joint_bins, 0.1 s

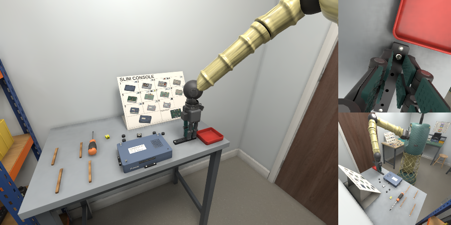R joints 129 51 15 107 106 45 149, 657 -462 31, -1 -1 -100, -90 43 0, 17. Torso joints 664. Base. Camera 329 110 472, 57 -70 -44, -77 -63 1

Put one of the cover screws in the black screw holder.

128 128 128 128 128 128 128 51 128 128 128 128
